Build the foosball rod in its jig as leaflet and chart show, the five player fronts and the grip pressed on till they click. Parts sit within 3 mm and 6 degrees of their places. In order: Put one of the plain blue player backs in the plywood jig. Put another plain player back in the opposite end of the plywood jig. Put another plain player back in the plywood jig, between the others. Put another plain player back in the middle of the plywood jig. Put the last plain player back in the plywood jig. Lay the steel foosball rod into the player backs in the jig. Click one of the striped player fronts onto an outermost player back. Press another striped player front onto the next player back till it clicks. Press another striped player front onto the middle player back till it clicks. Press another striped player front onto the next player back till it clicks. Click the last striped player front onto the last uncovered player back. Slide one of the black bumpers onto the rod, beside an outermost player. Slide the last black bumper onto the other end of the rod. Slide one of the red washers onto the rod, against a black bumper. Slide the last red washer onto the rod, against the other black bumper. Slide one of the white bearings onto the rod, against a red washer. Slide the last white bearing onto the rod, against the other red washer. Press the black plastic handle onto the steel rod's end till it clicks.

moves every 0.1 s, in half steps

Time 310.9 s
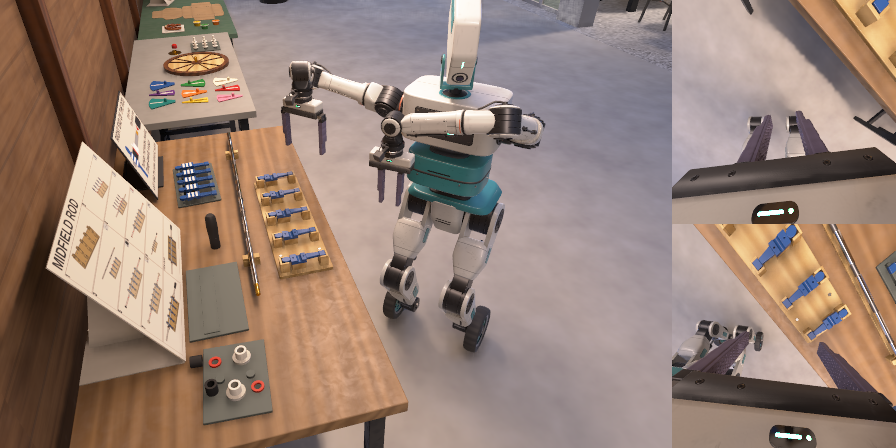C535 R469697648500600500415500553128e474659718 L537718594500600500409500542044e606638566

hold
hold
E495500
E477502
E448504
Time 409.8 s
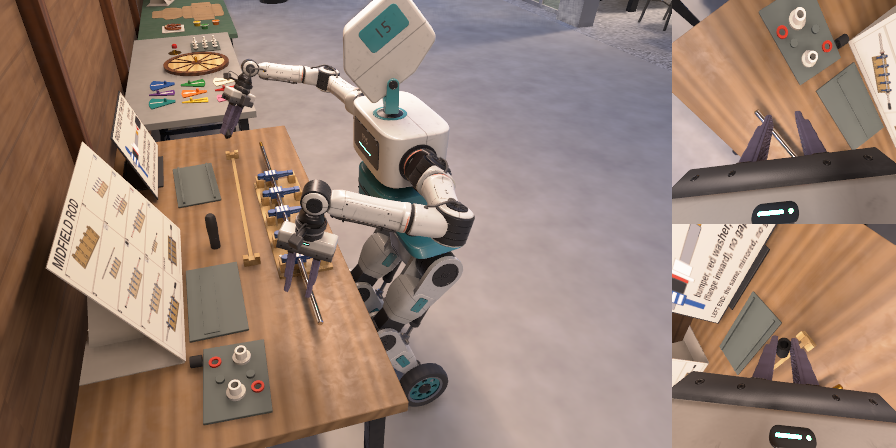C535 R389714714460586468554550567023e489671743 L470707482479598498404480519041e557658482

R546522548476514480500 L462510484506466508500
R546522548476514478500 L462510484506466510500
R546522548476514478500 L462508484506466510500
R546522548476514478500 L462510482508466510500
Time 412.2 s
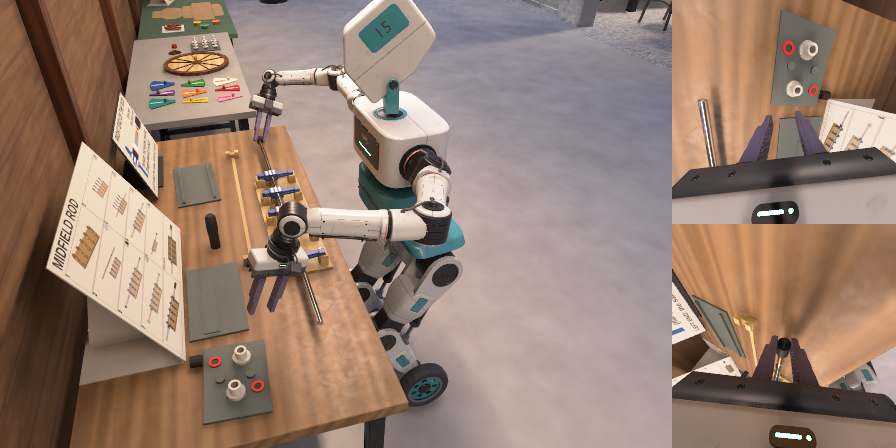C535 R417731729481575436588542523023e500672747 L449712473466594495417468454041e546658483

R510500460
R510500462e522502506 Le500498500
R510498464
R510498466
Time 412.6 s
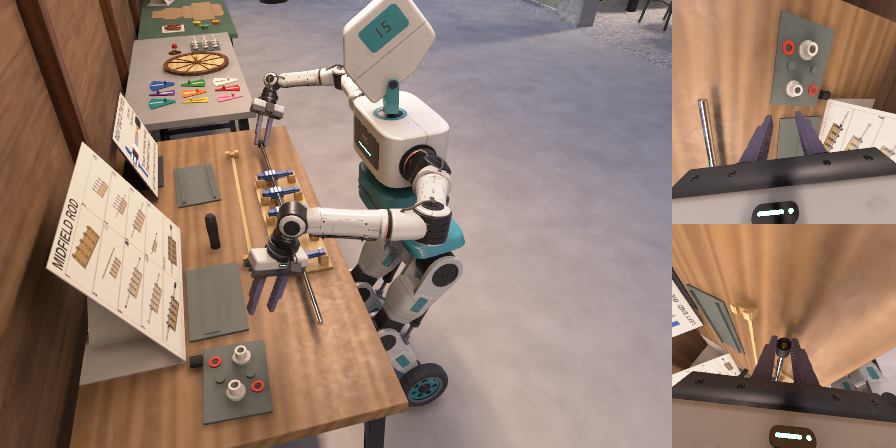C535 R419731721481574436588543523025e505672748 L448712473466594495417467454041e546658483

R508500478
R504500488500500500505
R502502492
R502502490
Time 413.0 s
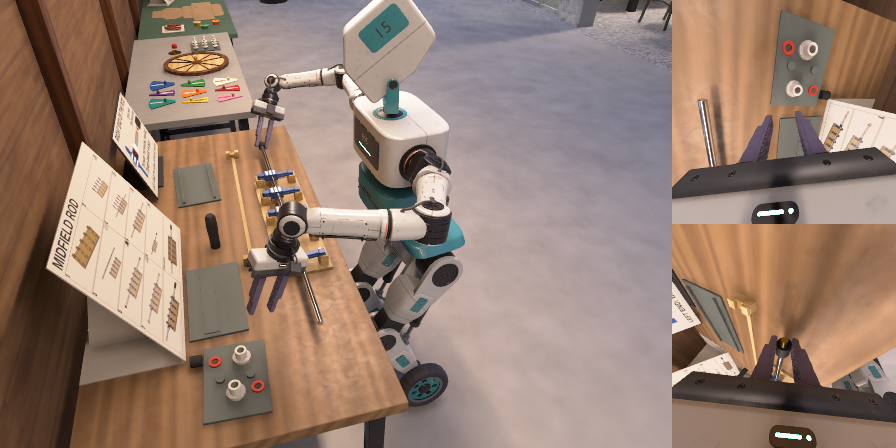C535 R420731718481574436588542523026e507671749 L448712473466594495417468454041e546658483

R500500492
R500498494
R500498494
R502496496
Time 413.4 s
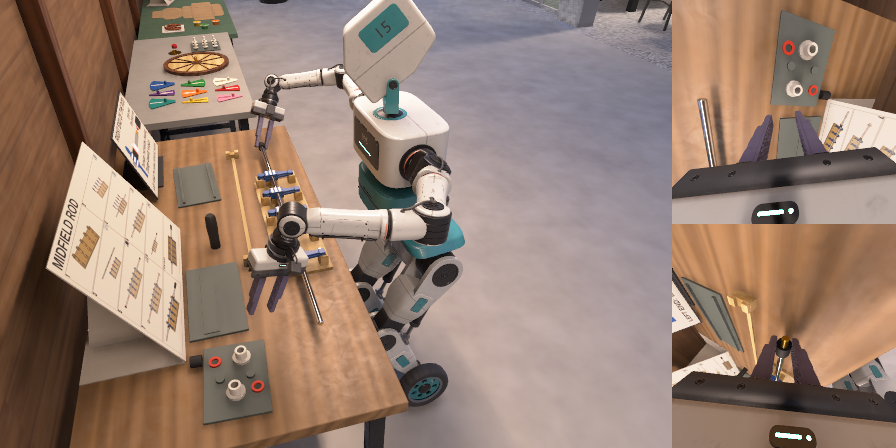C535 R420731717481575436588542523026e507671749 L448712473466594495417468454041e546658483

R504498498
R504500498
R504500494
R502500492
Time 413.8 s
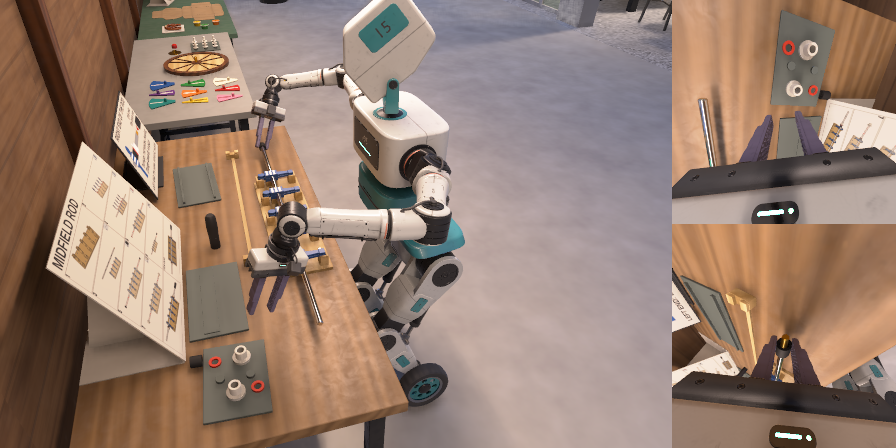C535 R421731716480574436588542523026e508671749 L448712473466594495417468454041e546658483

R500500494
hold
hold
hold
R508500470
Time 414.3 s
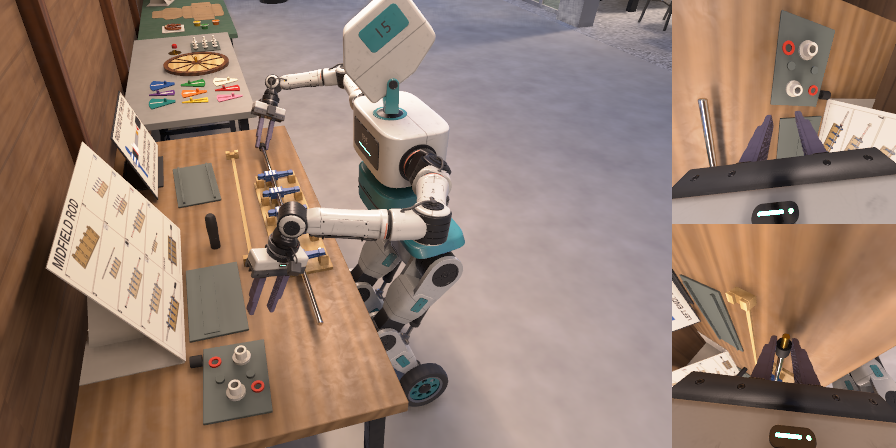C535 R421731715481574436588542523026e508671749 L448712473466594495417468454041e546658483

R515500440
R519500424500500500500
R521500418e516502504
R521500414
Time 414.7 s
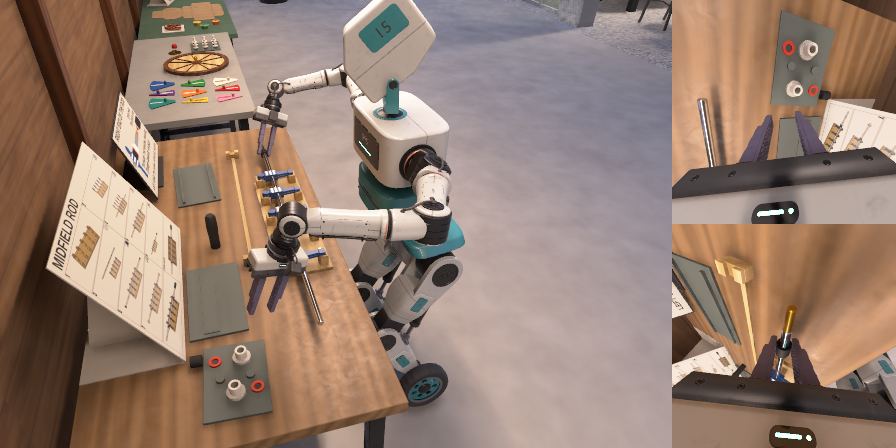C535 R425731700481575436588542523026e512671750 L448712473466594495417468454041e546658483

R523500412498500500505
R523502412
R523502412
R521500418
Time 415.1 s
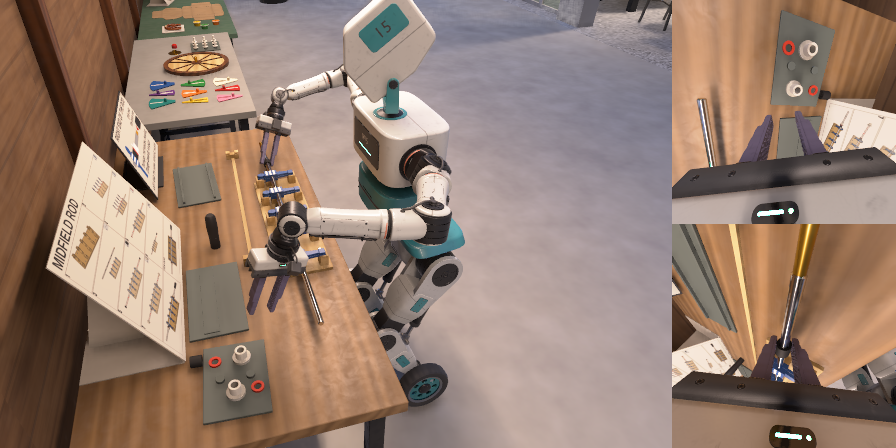C535 R430731680480574436588543522026e512670750 L448712473466594495417467454041e546658483

R519502428
R513500448
R510500466
R506500474
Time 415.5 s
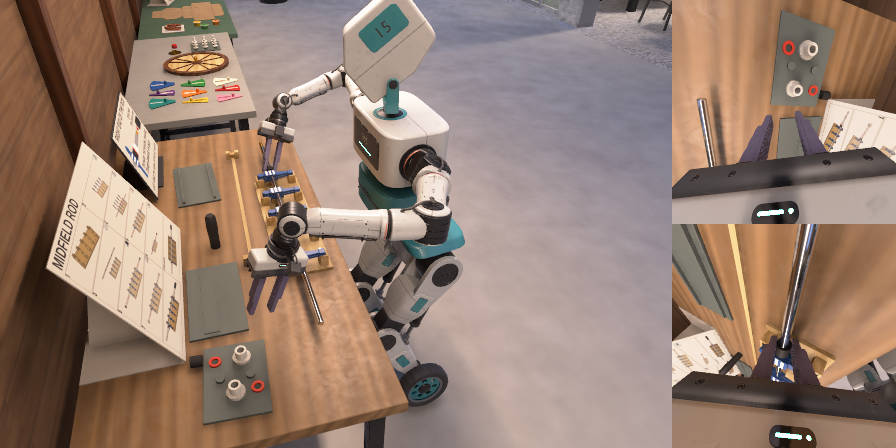C535 R433731668481574436588542522026e510670749 L448712473466594495417468454041e546658483

R506500478
R504500488
hold
hold
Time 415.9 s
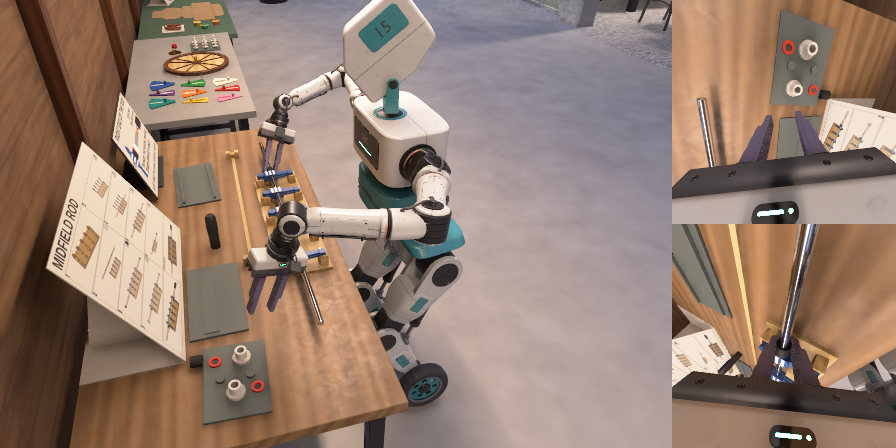C535 R433731666480574436588543522026e509670749 L448712473466594495417467454041e546658483

R500502496
R498502498500498498514
hold
hold
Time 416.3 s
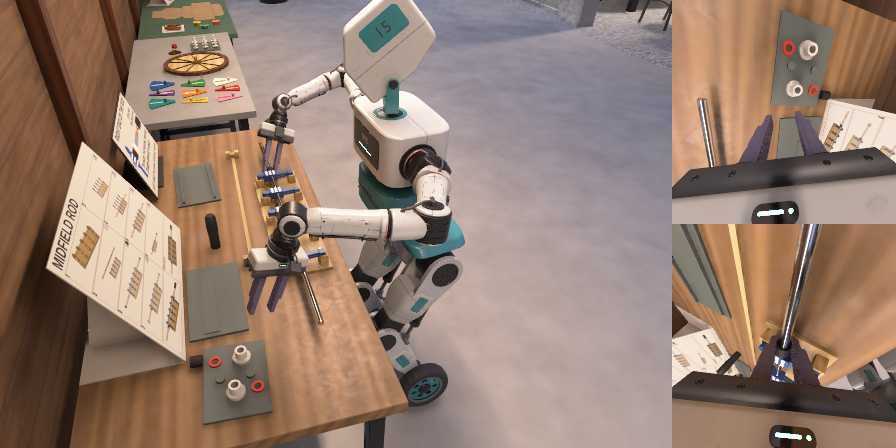C535 R433731666482575436588542523026e508670749 L449712473466594495417467454041e546658483

hold
hold
hold
hold
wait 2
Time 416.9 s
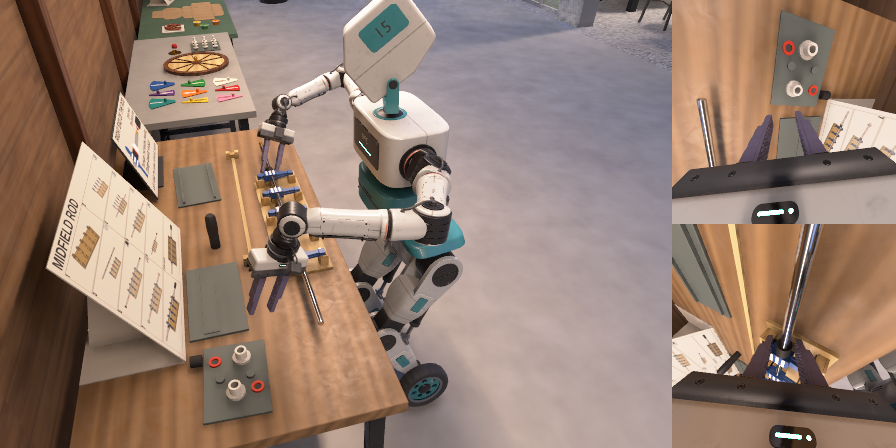C535 R433732666482575436588542523040e508670749 L448712473466594495417468454041e546658483

R512472504e520504506 L488502496504490502500
R524442506500500502500 L474506490510478506500
R526426506504496506500 L468510486514472508500
R522428504508490510500 L464512484514470510500
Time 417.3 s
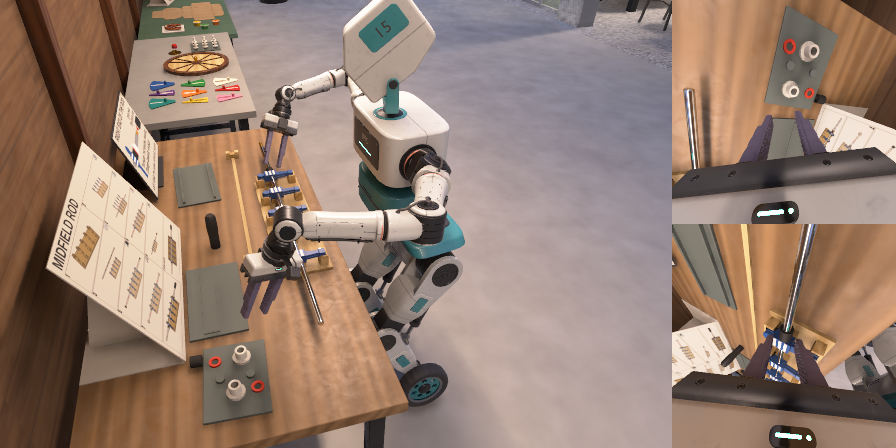C535 R437721667480575437587544525040e514670750 L444714471463593497426468441041e543658483

R504450496510482516500 L460510484514468510500
R486478492514478520500 L460510484514466510500
R476490488516478522500 L460510484514466510500
R476490488516478522500 L460510484516468510500
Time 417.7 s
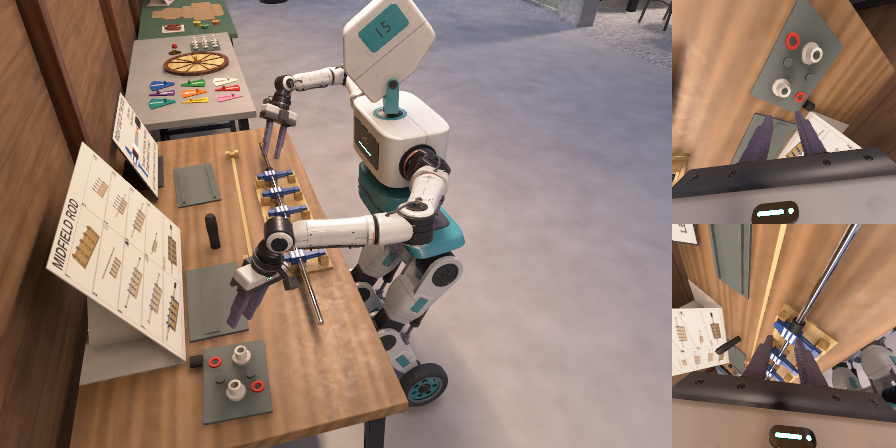C535 R436714666478579442575552542040e510670749 L435716468457590497446472421041e537660485

R476490490516476522500 L460508484516468510500
R476490490516476522500 L460510484514468510500
R476490488516478522500 L460510482514468510500
R476490488516478524500 L462510482514468510500
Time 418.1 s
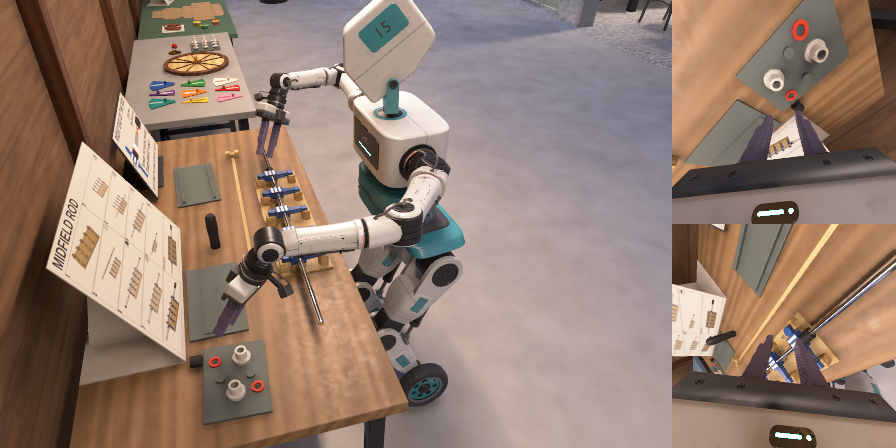C535 R430711663475582448556556561040e502671748 L426718464452588496469479407041e531661487

R476490490516478524500 L462510484514466510500
R476488490516478524500 L460508482514466510500
R476488490516478522500 L460510482516468510500
R478490488516478522500 L462512482516468510500
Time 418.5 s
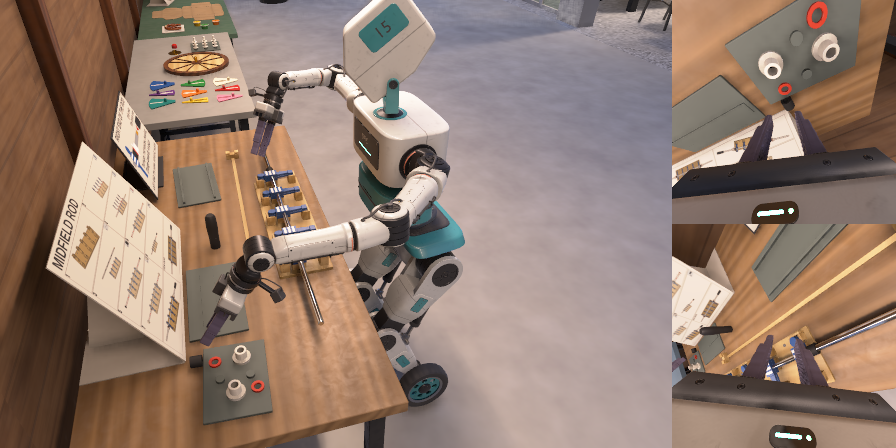C535 R425709661469583454534555576040e496671746 L417720460447585494495490401041e524664489

R480490490514480520500 L464516482514468508500
R484492492510484516500 L466522484512470508500
R486494494508490512500 L476536490508480506500
R492496496506492508500 L488544494504490504500
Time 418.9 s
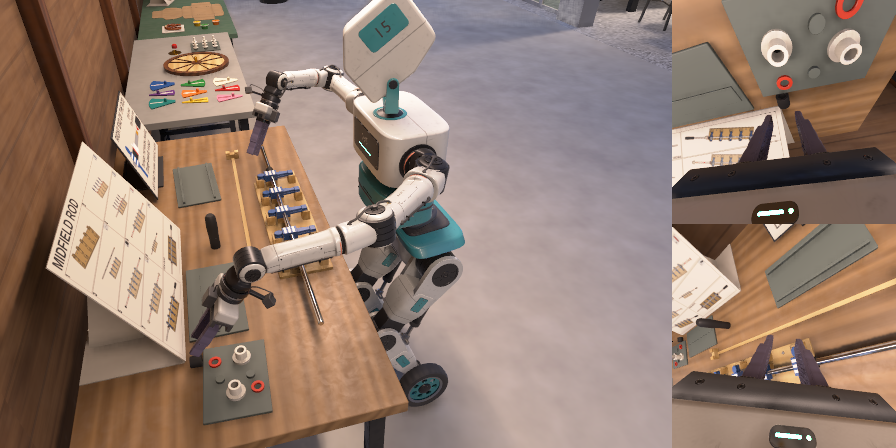C535 R421707659464583457518551584040e492671744 L410726457444583491516500401041e517667493

R498498498 L496530496
R498500500500500502500
L500500500
hold
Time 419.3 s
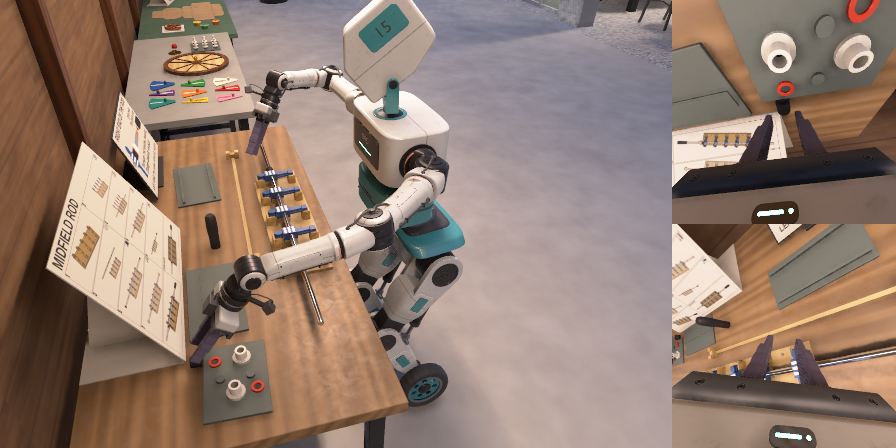C535 R421707659463582457515551585040e491671744 L410730457444582490518500402041e517669493

hold
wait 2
L502508500
L502520498498498500500
L502528498
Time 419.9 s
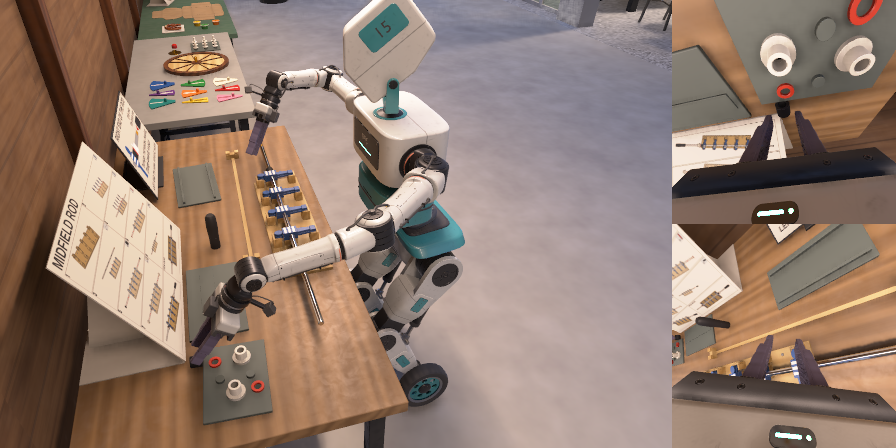C535 R421707659463582457515551585040e491671744 L410732457444582489518500402041e517670493

L500528500500498500500
L500524500
Re502500500 L500518500e498502502
L500510500e498496502
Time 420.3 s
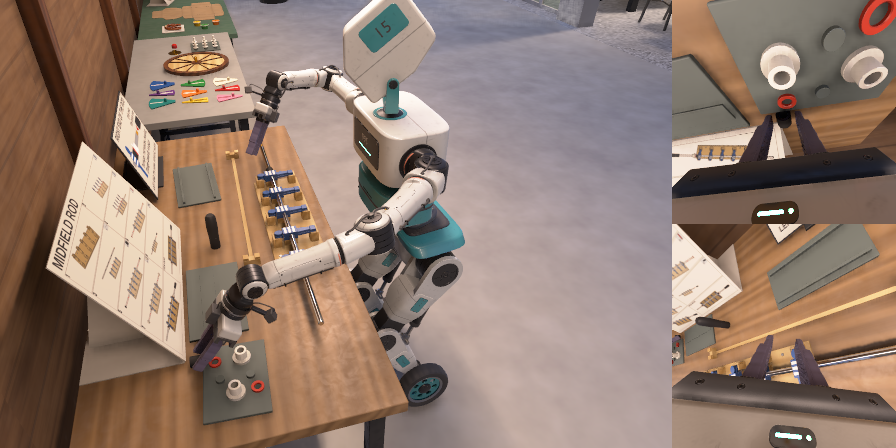C535 R421707659463582457515551585040e492671744 L410738457444582489519500402041e517672493

L500504500
hold
hold
L500500500500500500495
hold
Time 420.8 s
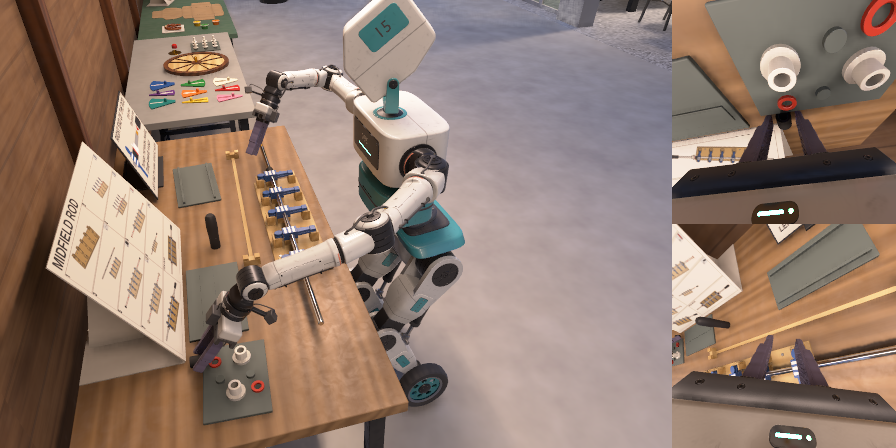C535 R421707659463582457515551585040e492671744 L410738457444582489519500402041e517672493

hold
L500500500500500500495
hold
L500500500500500500495
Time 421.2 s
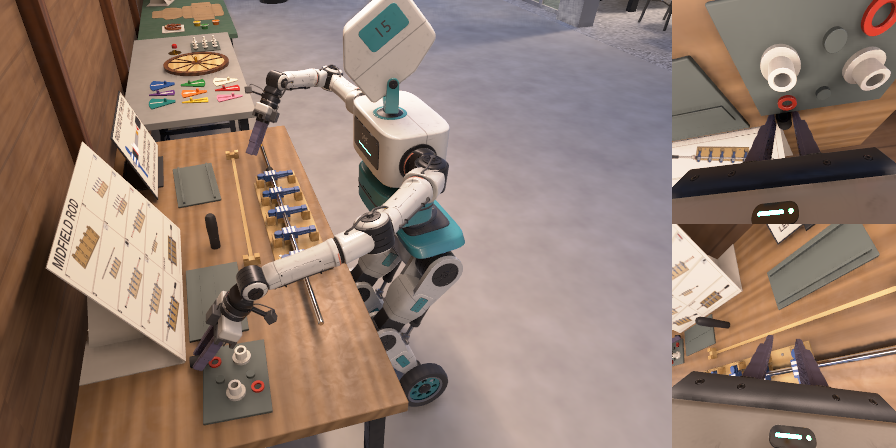C535 R421707659463582457515551585040e492671744 L410738457444582489519500402031e517672493

hold
L500500500500500500495
hold
hold
L500500500500500500495
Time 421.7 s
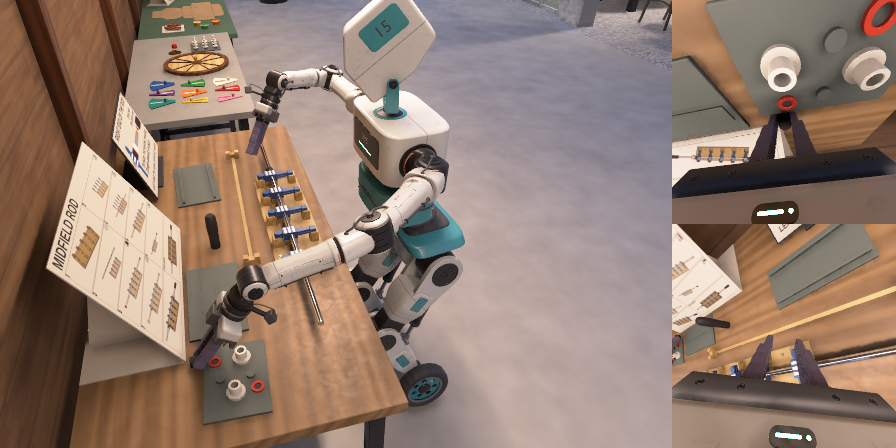C535 R421707659463582457515551585040e492671744 L410738457444582489519500402023e517672493

hold
L500500500500500500505
hold
L500500500500500500505
R500500500500498502500 L500494500
R492496496506492508500 L500468500
R484492492510486514500 L502438500500502500500
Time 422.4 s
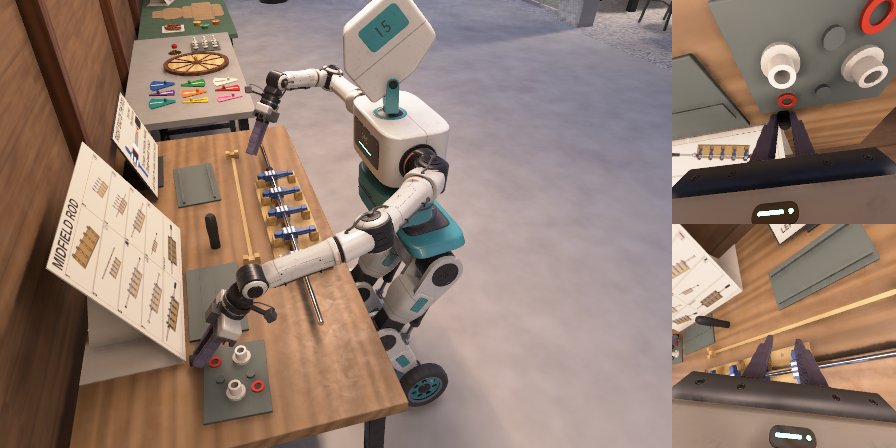C535 R420707658462582458511550586040e491671744 L410735457444582489519500402023e517670493

R480488490514480518500 L514422500500508500500
R476488488516478522500 L530426502498516502500
R476486486516478524500 L546456504496526502500
R476486486516476524500 L558488505496534502500
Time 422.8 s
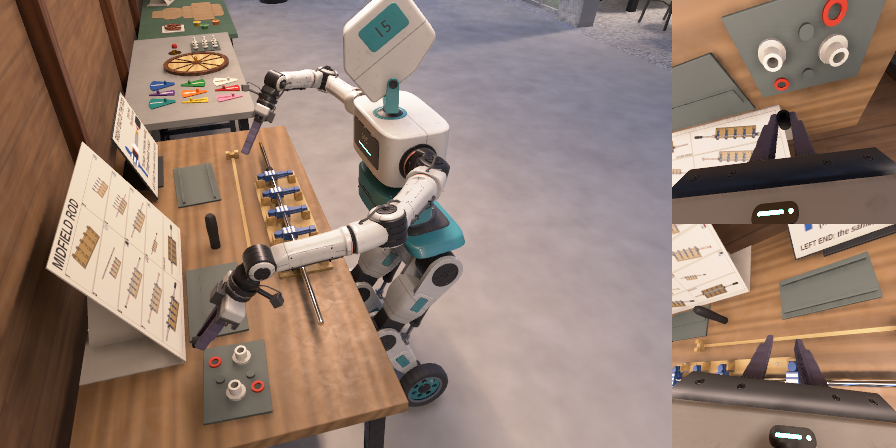C535 R415704656456580461490539591040e486671741 L416721457442581494507497400023e525664489

R474486488518476524500 L562502505498536502500
R474486488518476524500 L564504505498536502500
R476488488516476524500 L564504505496538504500
R476488486516478524500 L564504505496538502500
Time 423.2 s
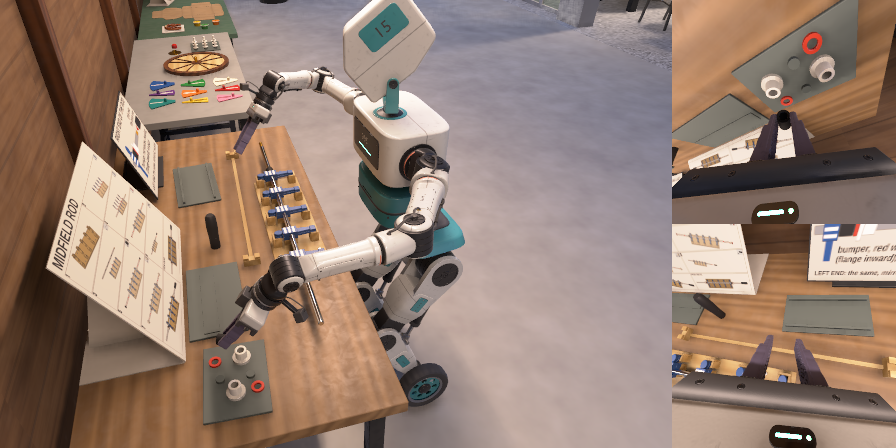C535 R409701653449577462467523591040e483671739 L430721458440580508479494402023e540667483

R476486486516478524500 L564502503496536502500
R476486486516478524500 L566504505496536502500
R480488490514480520500 L566504505496536502500
R484492492510484516500 L566504503496536502500
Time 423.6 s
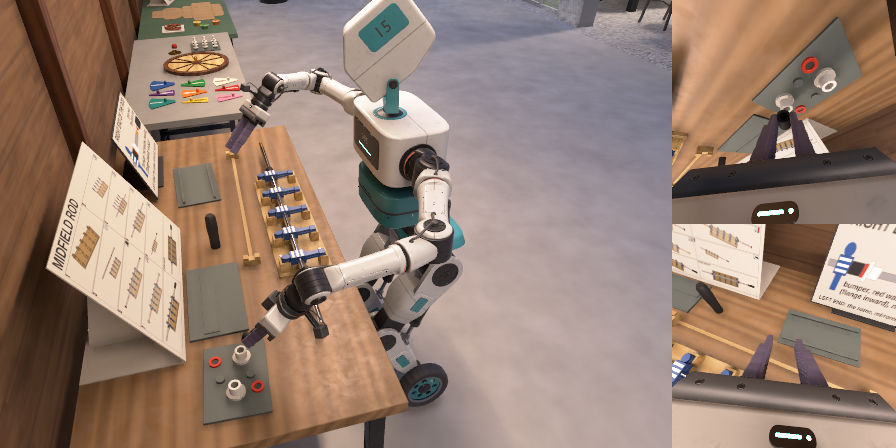C535 R404698650442572462449505586040e480672738 L445722459443579521454490412023e550669481

R490496496506492510500e500494500 L566504505496536502500e516504496
L566504503496536502500e526502498
L566502503496536504500
L568504503496536502500
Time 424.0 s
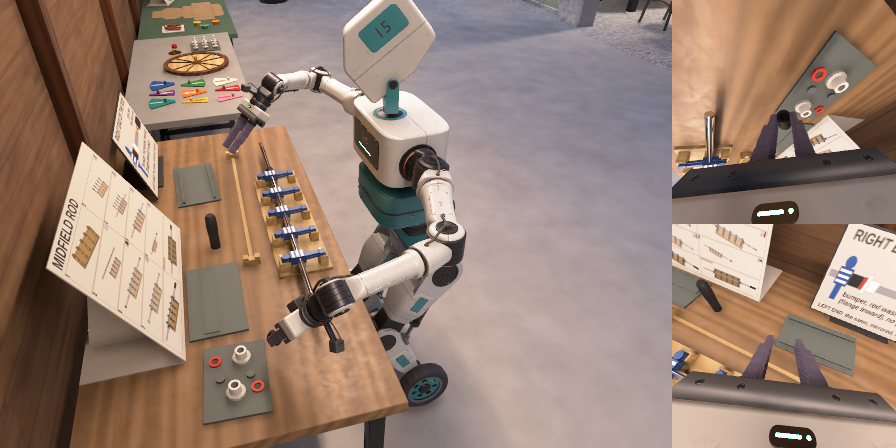C535 R403697650440571462446500584040e480670738 L460723460448579534432486428023e556670480

L568504503494536502500
L568504503494536502500
L568504503496536502500
L568504503496536502500
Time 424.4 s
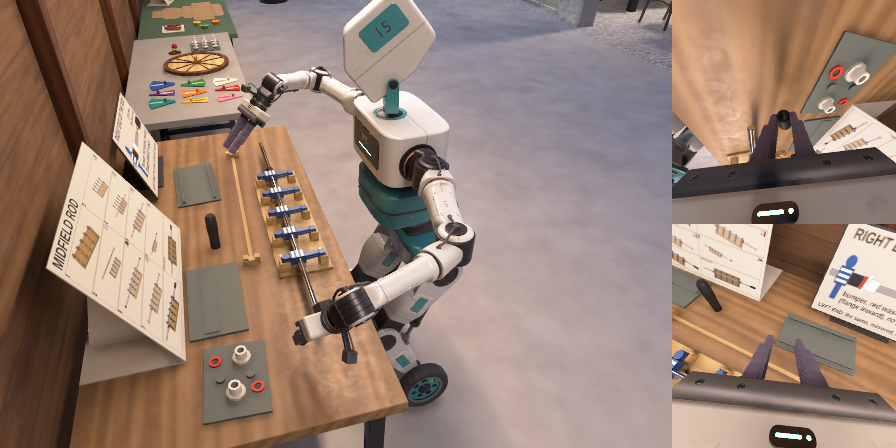C535 R403698650440571462446500584040e480670738 L475724461458579544415482451023e560671480

L568504503496536502500
L564508505496534502500
L540522510498526500500
L516534514498514500500
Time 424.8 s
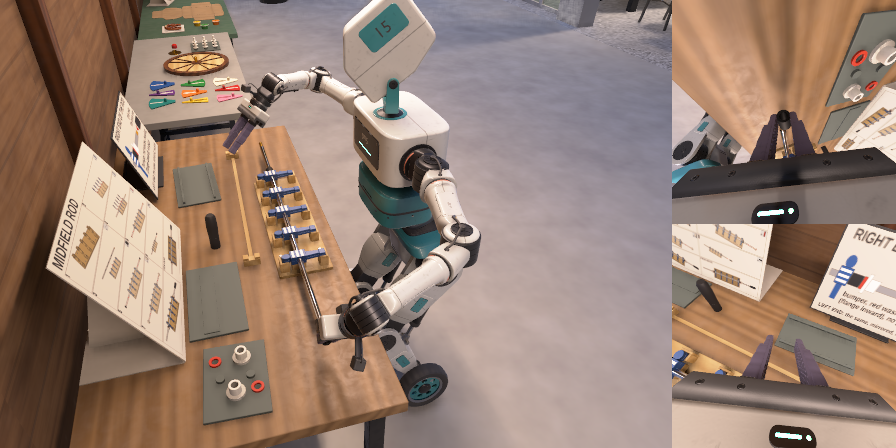C535 R403698650440571462446500584040e480670738 L488726462468580551406479473023e563672480

L502524512498506500500
L502508504
hold
hold
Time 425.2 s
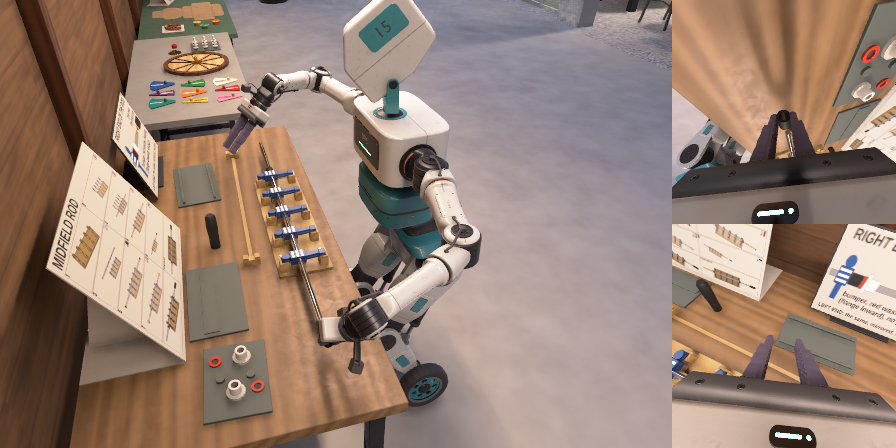C535 R403698650440571462446500584040e480670738 L488729463469580551405479476023e564672480

hold
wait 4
L492502522
L486502542502502500500
R500500500 L488500542
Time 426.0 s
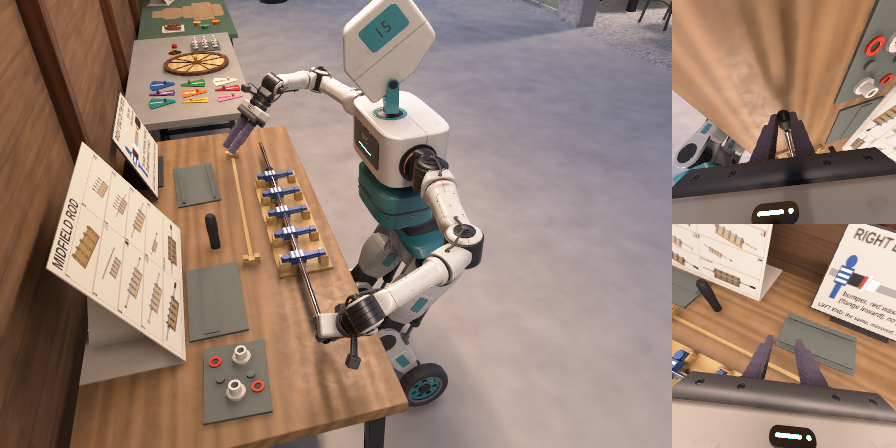C535 R403698650440571462446500584040e480670738 L487730468470580551405479476023e566673481

L490500534
L494500522
L496500510
L496502508
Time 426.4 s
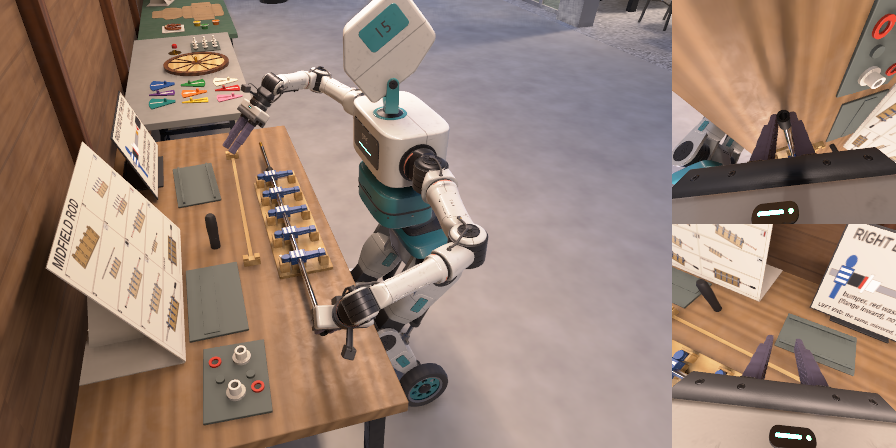C535 R403698650440571462446500584040e480670738 L485730473469580552405479476023e568673481

L496502510
L500502508
L502502508
L502498508
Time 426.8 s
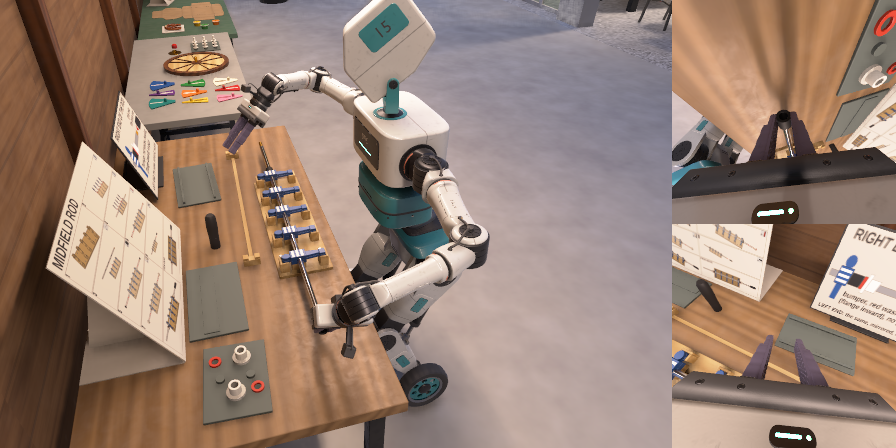C535 R403698650440571462446500584040e480670738 L485730474469580551405479476024e569673481

L500496508500502500505
L496498508
L494500506500500500500
L496500506
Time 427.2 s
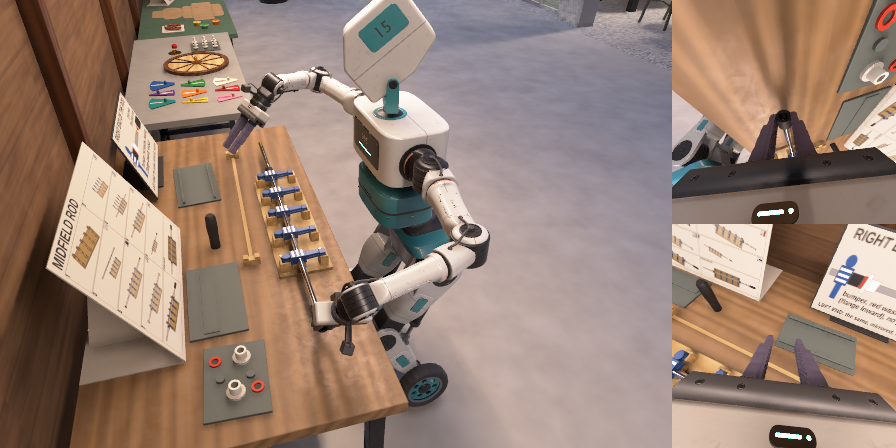C535 R403698650440571462446500584040e480670738 L485729476469580552405479476025e569673481

L498502506
L500502504
hold
hold
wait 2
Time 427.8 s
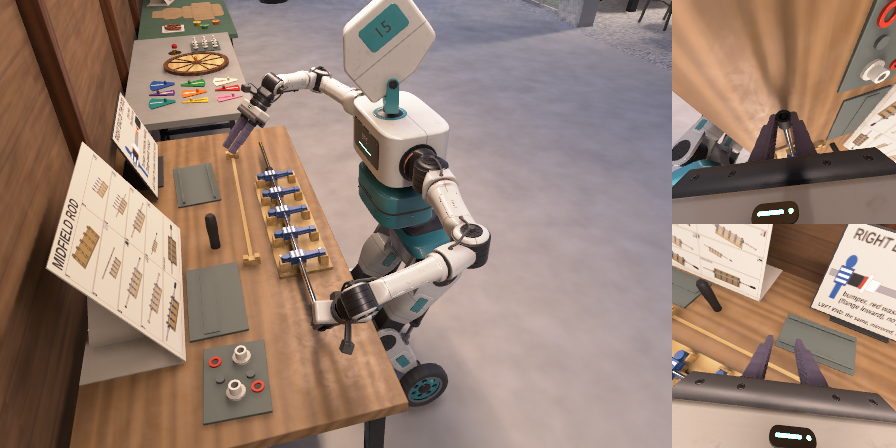C535 R403698650440571462446500584040e480670738 L484730477469580552405479476025e569673481

L492500530
L485500560
L481500578
L479500586
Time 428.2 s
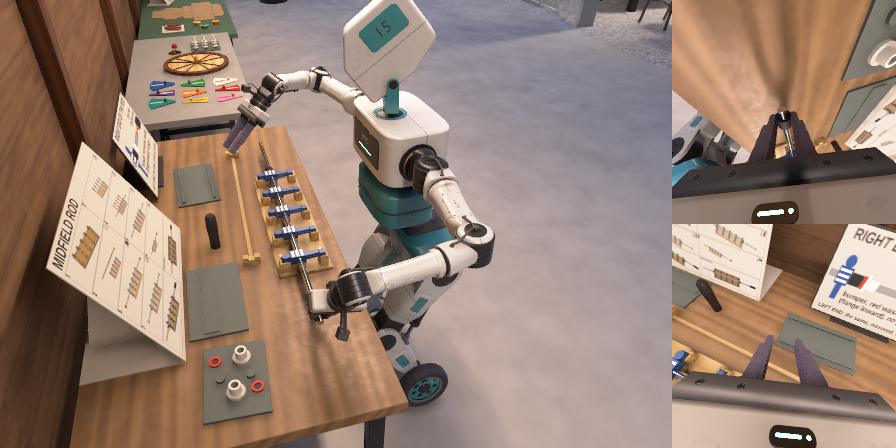C535 R403698650440571462446500584040e480670738 L482729487469580551405479476025e572673481

L477500590502500500505
L477500590
L477500590
L475500588
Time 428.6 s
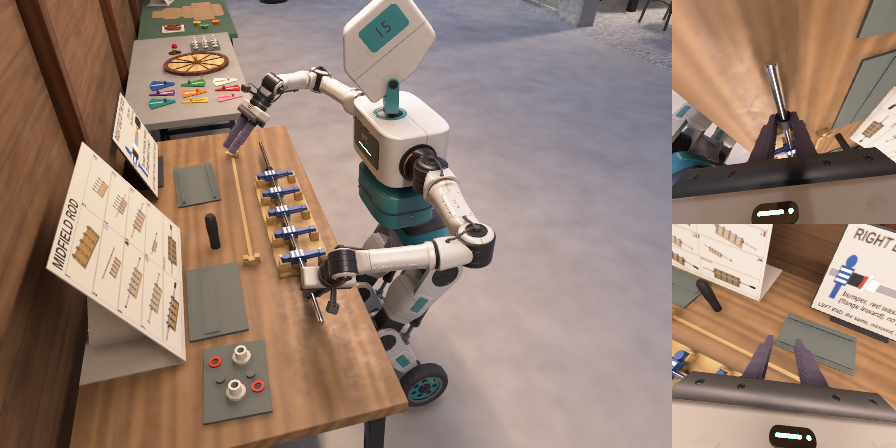C535 R403698650440571462446500584040e480670738 L477729507469580551405479476025e572673481

L477500588
Re502500500 L477500588e474492496
L479500582
L481500574
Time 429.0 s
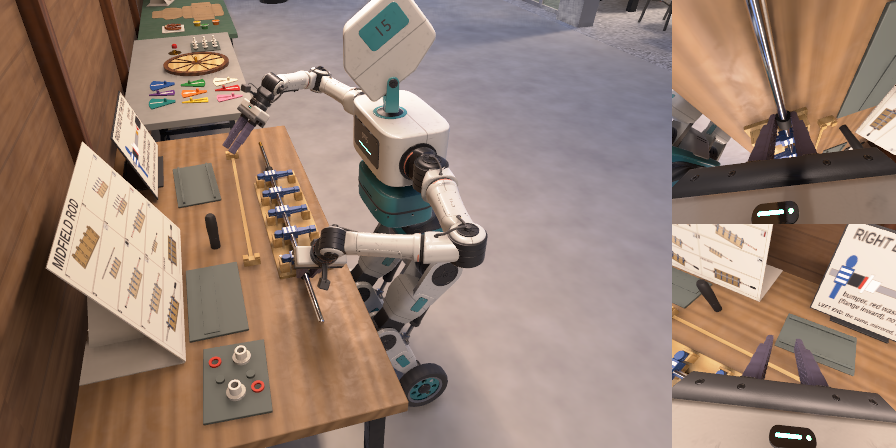C535 R403698650440571462446500584040e480670738 L471729526470580552405479476025e566672481

L487500552
L492498534
L492500526
L494500522
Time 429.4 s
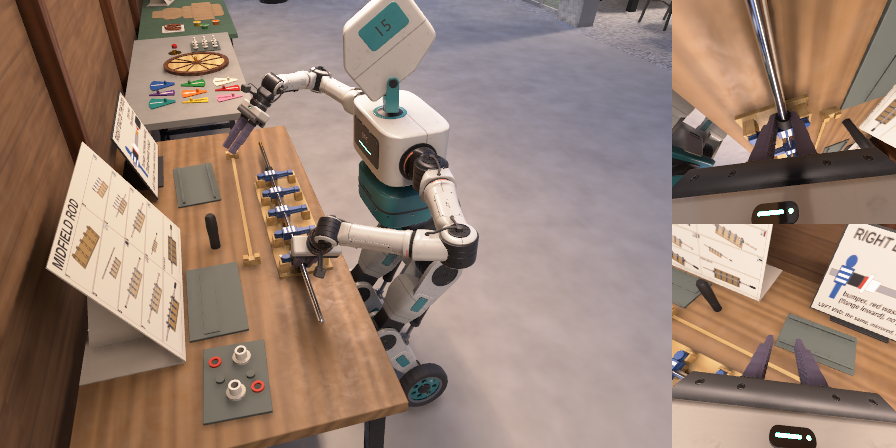C535 R403698650440571462446500584040e480670738 L469729535469580551405479476025e562672480

L496500516
hold
hold
L498500508
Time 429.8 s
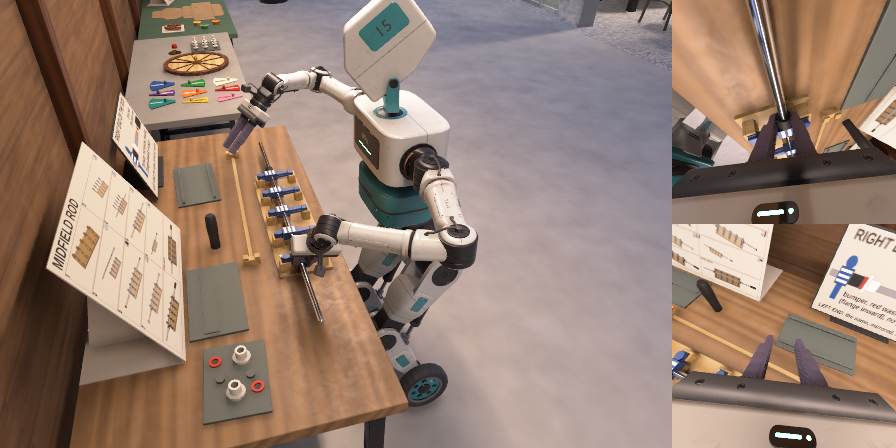C535 R403698650440571462446500584040e480670738 L469729535469581550405479476025e562672480

L500500502502502500515
hold
hold
L498498504502500502500
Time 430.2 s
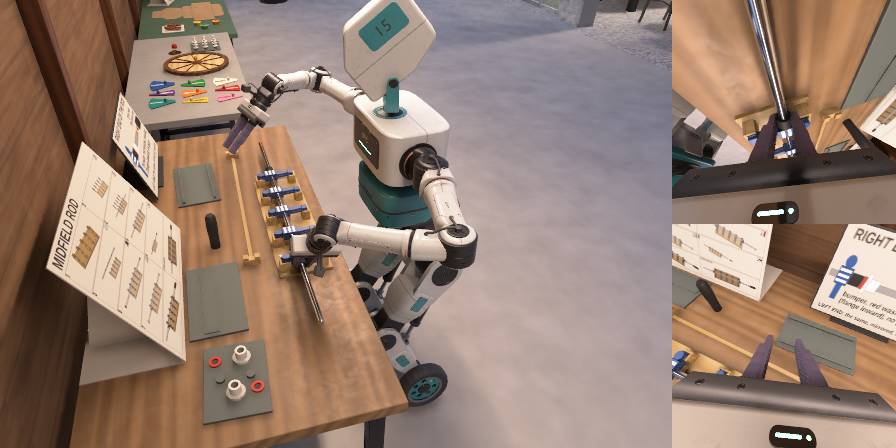C535 R403698650440571462446500584040e480670738 L469729535470581551405479476025e562672480

hold
hold
hold
L500500500
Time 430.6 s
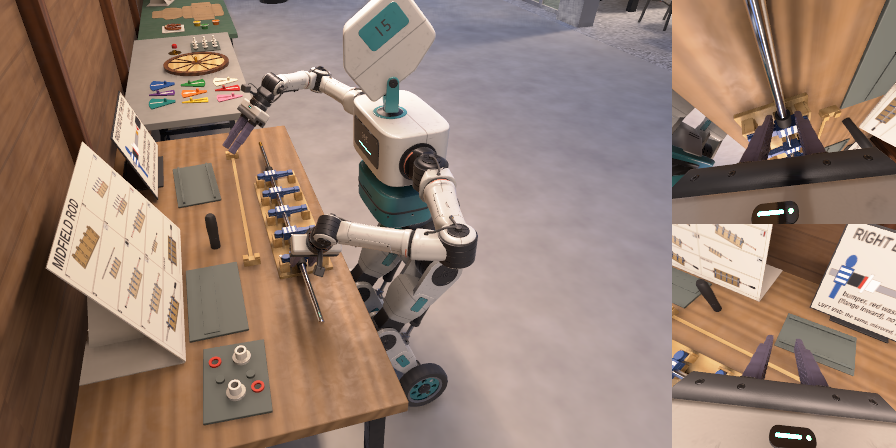C535 R403698650440571462446500584040e480670738 L469729536469580551405479476040e562672480

hold
hold
hold
hold
L504480500
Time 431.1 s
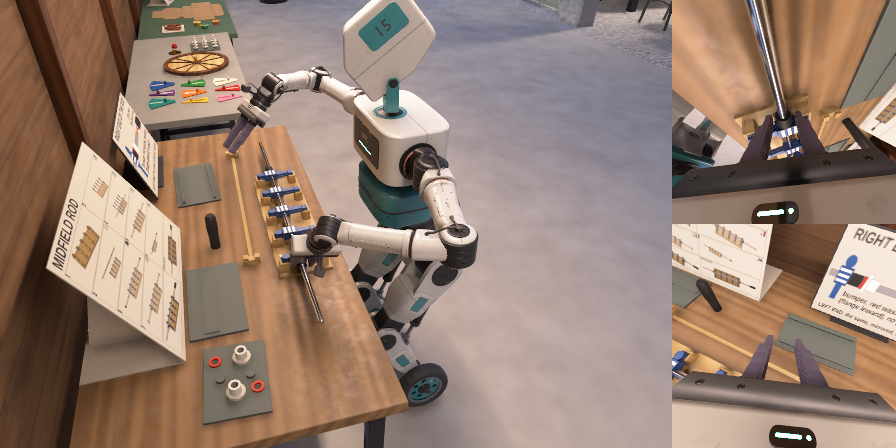C535 R403698650440571462446500584040e480670738 L469729535469580551405479476040e562672480

L508458502
L512442504
L514438504
L512446502
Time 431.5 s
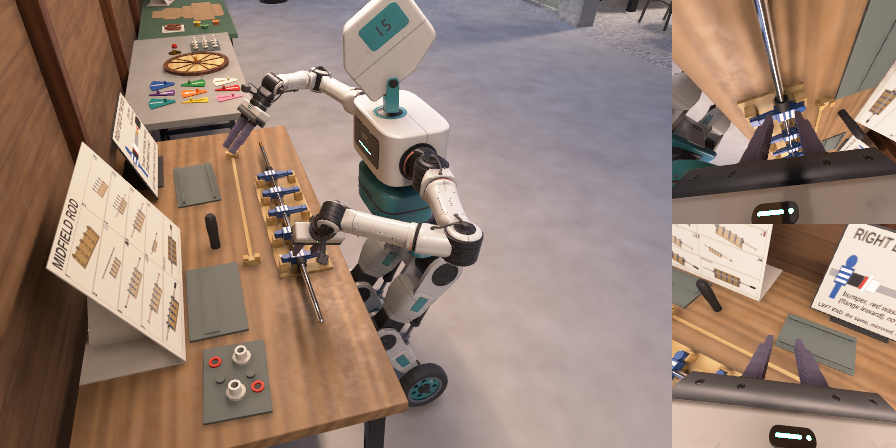C535 R403698650440571462446500584040e480670738 L471718536469580551405479476040e564670480

L508460504
L504478502
hold
hold
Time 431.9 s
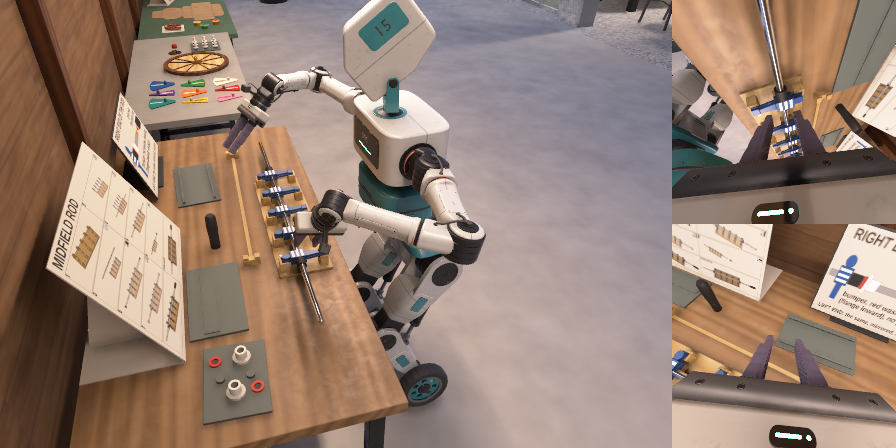C535 R403698650440571462446500584040e480670738 L473712536469580551405479476040e565669481

hold
B499500502
B498500509
B497500518
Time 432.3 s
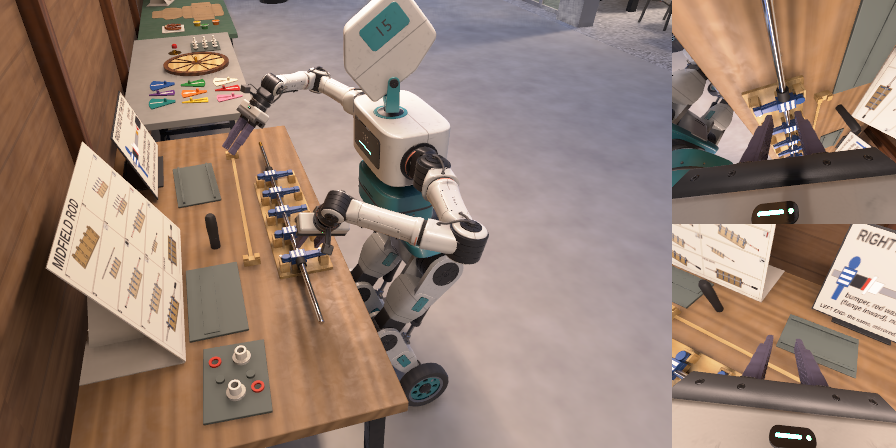C535 R403698647441571461445500583040e479670737 L475712535468580551406479474040e567670481

B496500527
R500500498 B495500536
L502500500 B493500544
R500500498 L502500498 B492499552
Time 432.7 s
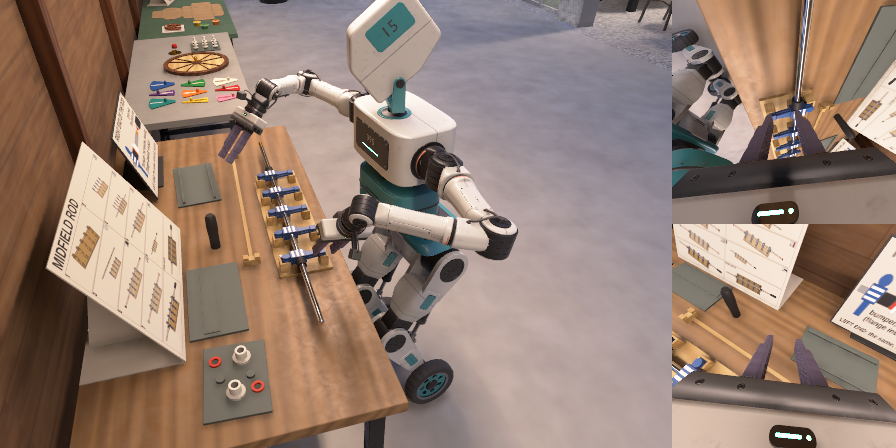C535 R403698630446571454435500576040e469670729 L488712527462580547409479463040e584670484

B491499558
B490499564
R500500498 B489500569
L502500500 B488500574
